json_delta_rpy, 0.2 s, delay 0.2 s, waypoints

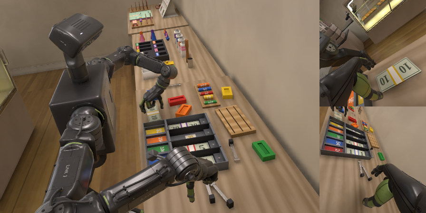R 353 -342 183, 1 0 -100, 63 78 0, 77, tips 15 1 124, 24 92 126, 6 93 125, -10 41 66, -22 39 59. L 260 311 75, 0 0 -100, 100 7 0, 78, tips 15 0 124, 23 -93 126, 6 -93 125, -10 -40 66, -21 -39 60. Base. Camera 249 -911 847, 3 85 -53, 99 -12 -12

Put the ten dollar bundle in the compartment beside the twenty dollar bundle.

{"right": {"position": {"x": 0.5, "y": -0.6, "z": -0.6}, "rotation": {"roll": -0.1, "pitch": -0.1, "yaw": 0.2}, "thumb": {"thumb_x": -0.1, "thumb_y": 0.1, "thumb_z": 0.0}, "index": {"index_x": 0.0, "index_y": -0.1, "index_z": 0.0}, "middle": {"middle_x": 0.0, "middle_y": -0.2, "middle_z": 0.0}, "ring": {"ring_x": 0.0, "ring_y": 0.0, "ring_z": 0.1}, "little": {"little_x": 0.3, "little_y": 0.0, "little_z": -0.7}}, "left": {"position": {"x": -0.2, "y": 2.2, "z": -54.4}, "rotation": {"roll": -0.4, "pitch": 0.0, "yaw": 0.3}, "grip": 0.82, "thumb": {"thumb_x": -0.2, "thumb_y": -0.4, "thumb_z": -0.7}, "index": {"index_x": 0.0, "index_y": -0.2, "index_z": 0.0}, "middle": {"middle_x": 0.0, "middle_y": -0.7, "middle_z": 0.0}, "ring": {"ring_x": -0.1, "ring_y": 0.0, "ring_z": -0.3}, "little": {"little_x": 0.6, "little_y": -0.1, "little_z": -0.4}}, "base": {"forward": 0.2, "left": -0.1, "turn_left": 0.0}}
